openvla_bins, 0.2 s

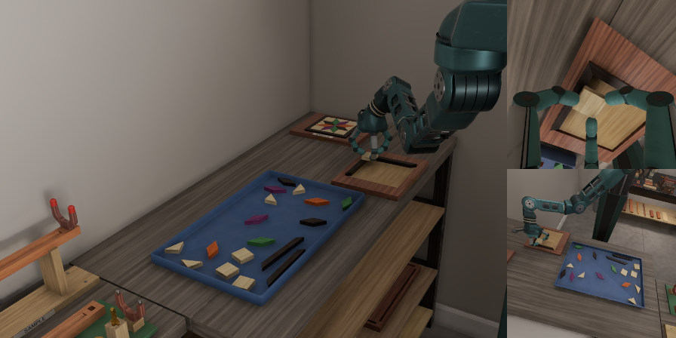R 374 -39 1775, 5 90 43, 83 20 -51, 43, tips 0 -28 137, 26 15 137, -26 15 137. Base. Camera 791, -5 -90 -43

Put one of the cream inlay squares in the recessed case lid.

138 130 131 128 130 129 48 128 128 128 128 128 128 128 128 128 128 128 128
